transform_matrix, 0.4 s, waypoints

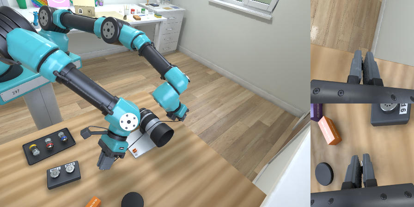R 753 -228 45, 1 -63 -78, -89 35 -29, 7. L 881 152 46, 37 51 -78, 93 -26 26, 8. Camera 994 -454 599, -30 71 -64, 86 49 13
right matrix: -0.458 -0.889 0.007 0.753 -0.693 0.352 -0.630 -0.228 0.557 -0.293 -0.777 0.045; gripper: 0.007
left matrix: 0.072 0.928 0.366 0.881 0.821 -0.264 0.506 0.152 0.566 0.264 -0.781 0.046; gripper: 0.008

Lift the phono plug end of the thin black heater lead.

right matrix: -0.461 -0.887 0.011 0.755 -0.707 0.360 -0.609 -0.215 0.537 -0.289 -0.793 0.025; gripper: 0.000
left matrix: 0.071 0.935 0.349 0.877 0.838 -0.245 0.487 0.143 0.541 0.258 -0.801 0.027; gripper: 0.000
